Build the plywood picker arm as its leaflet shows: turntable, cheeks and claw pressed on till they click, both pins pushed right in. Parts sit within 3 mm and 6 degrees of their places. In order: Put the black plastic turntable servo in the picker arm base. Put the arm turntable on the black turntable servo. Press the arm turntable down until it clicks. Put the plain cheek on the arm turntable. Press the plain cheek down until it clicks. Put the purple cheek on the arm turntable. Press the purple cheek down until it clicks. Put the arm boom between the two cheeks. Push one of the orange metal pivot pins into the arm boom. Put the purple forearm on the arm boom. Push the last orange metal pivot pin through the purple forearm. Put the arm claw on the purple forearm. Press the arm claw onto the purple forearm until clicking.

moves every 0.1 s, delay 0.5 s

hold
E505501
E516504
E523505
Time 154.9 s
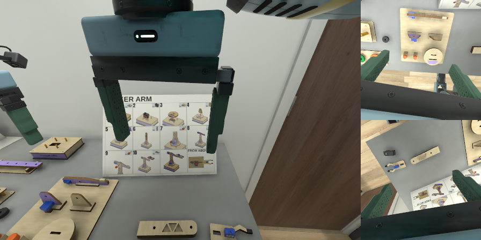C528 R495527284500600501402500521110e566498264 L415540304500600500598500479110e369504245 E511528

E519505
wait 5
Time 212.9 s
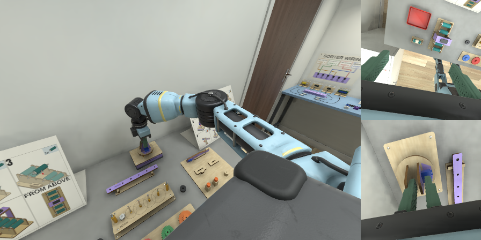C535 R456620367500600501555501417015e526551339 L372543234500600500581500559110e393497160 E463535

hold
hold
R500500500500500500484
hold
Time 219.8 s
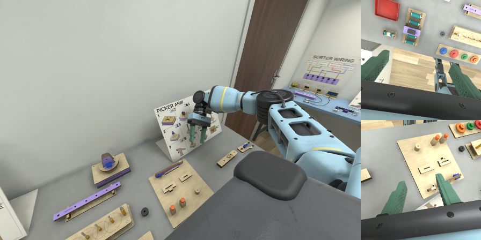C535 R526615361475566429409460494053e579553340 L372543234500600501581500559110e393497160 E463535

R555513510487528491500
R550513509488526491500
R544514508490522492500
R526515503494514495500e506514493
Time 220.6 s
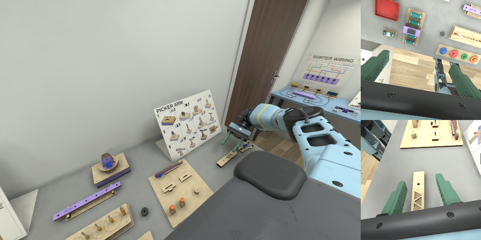C535 R567628367435553445435497576053e600562329 L371543234500600501581500559110e393497160 E463535

hold
R498505499
R496510498
R494517497501500499500
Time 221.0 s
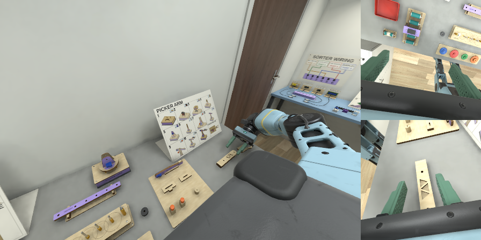C535 R569631367432552448440500580053e601566328 L371543234500600501581500559110e393497160 E463535

R493521496e498512499
R493519495e498513498
R495515496e499510498
R496509498e499506498
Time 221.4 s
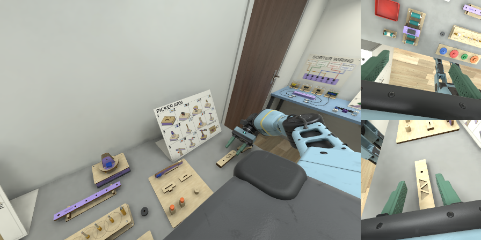C535 R568635366432553448439500580053e600567328 L371543235500600500581500559110e393497160 E463535

R497507498e499505498
hold
R500502499
L500500500
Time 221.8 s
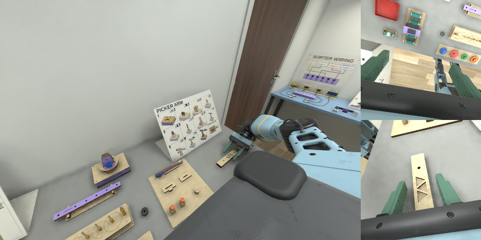C535 R566641364433553449439500580053e599571327 L372543234500600500581500559110e393497160 E463535

R500500500500500500460
R500499500500500500460
R500499500500500500460
R500500500500500500466
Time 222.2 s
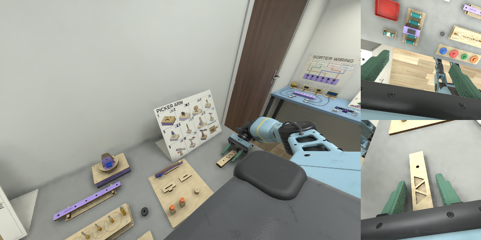C535 R565643364433553449439500580053e599573327 L371543234500600500581500559110e393497160 E463535

hold
hold
hold
hold
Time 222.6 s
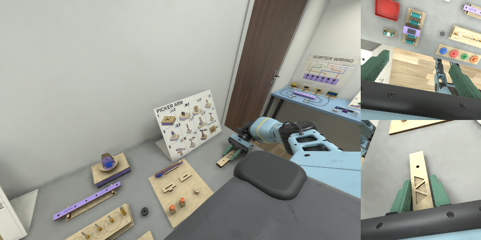C535 R565643364433553449439500580029e599573327 L371543234500600500581500559110e393497160 E463535

R499493500
R497485499500499500500
R489480498501496499500
R479479496503492499500
R466479495504488499500
R455480494505485499500
R449481493506483498500
